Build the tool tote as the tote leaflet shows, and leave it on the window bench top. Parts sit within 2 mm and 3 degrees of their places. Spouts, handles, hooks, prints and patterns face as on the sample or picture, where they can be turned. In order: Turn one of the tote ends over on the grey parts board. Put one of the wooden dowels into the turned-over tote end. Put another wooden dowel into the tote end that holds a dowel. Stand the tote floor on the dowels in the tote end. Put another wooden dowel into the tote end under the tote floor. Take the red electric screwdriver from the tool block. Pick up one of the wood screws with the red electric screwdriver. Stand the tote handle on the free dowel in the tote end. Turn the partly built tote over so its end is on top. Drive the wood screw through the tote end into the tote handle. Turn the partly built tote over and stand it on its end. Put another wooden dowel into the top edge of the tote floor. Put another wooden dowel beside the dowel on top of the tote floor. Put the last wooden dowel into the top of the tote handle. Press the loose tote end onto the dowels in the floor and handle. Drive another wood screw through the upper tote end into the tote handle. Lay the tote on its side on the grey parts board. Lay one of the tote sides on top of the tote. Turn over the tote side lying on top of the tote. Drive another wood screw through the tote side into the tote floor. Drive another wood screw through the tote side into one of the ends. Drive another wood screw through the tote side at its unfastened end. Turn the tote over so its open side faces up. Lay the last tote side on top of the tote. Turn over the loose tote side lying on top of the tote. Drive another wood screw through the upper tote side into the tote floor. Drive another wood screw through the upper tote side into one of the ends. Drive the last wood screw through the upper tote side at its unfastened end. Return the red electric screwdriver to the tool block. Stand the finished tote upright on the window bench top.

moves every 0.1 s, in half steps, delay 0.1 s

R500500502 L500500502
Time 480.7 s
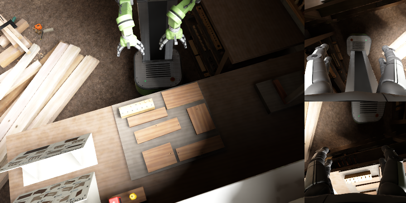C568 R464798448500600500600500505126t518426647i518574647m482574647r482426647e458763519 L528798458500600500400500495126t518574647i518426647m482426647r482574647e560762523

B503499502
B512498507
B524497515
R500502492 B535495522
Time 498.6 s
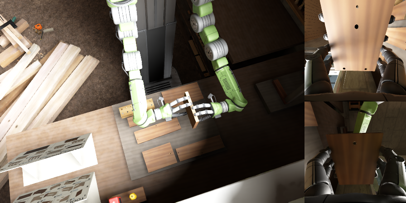C568 R543797360596500528500400500113t518435648i518564647m482564647r482436647e471768413 L551797346404500473500600500114t518566648i518436647m482436648r482565647e582766428

Lr500429488
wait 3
Rt500524502i500463501m500463501r500538501
Rt500499500i500500501m500500501r500500501
Ri500501500m500501500r500499500e500506498
Rt500499500i500501500m500501500r500499500
Rt500499500i500501500m500501500r500499500
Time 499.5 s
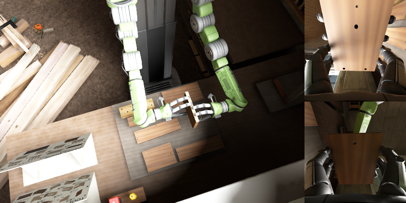C568 R543797360596500528500400500117t518433647i518566647m482566647r482433647e471768413 L551797346404500473500600500113t518565648i518436647m482436647r482564647e582767428

Rt500499501i500502501m500502501r500499501
Rt500493499i500507500m500507500r500495500
Rr500495500
Rt500496499
hold
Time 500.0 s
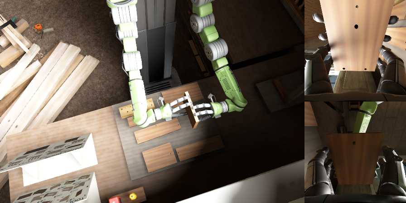C568 R543797360596500528500400500126t518426646i518573647m482573647r482427647e471769413 L551797346404500473500600500113t518565648i518436647m482436647r482564647e582767428

hold
Re500508498 Le502496496
R496498502
R490498500
R478498498
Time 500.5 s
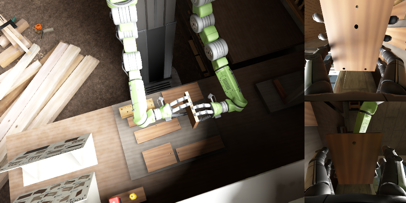C568 R542797360596500528500400500126t518425646i518574647m482574647r482426647e471770414 L551797346404500473500600500113t518565648i518436647m482436647r482564647e582766428

R462500493
R444496489500502500500 L500500502500502494500
R426490489500508500500 L500504500498506486500
R412482492500518500500 L502510500492514474500
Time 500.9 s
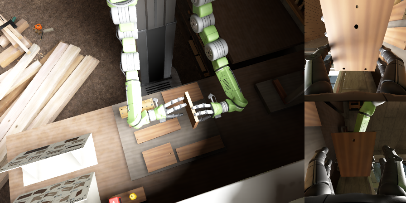C568 R533797357596500527500400500126t518425646i518574647m482574647r482426647e468769413 L551798346404502474503600500113t518565648i518436647m482436647r482564647e582766428

R400474500500526500500 L504518502489524458500
R402470504500528500500 L504522500485530446500
R418472507500526498500 L504528500483532442500
R442478505500520498500 L506534498481534440500
